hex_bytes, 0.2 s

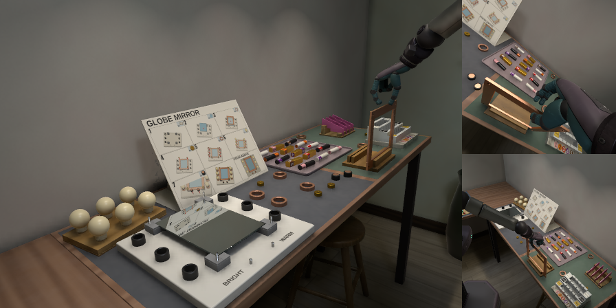R 527 205 1148, 0 100 0, -75 0 66, 24, tips 15 28 125, 24 66 125, 6 67 125, -10 40 66, -22 39 60. Base. Camera 436, -2 31 95, 100 6 0

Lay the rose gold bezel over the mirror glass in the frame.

8058068A3800800800BFB800800800800800800800800800800800800800800800800800800
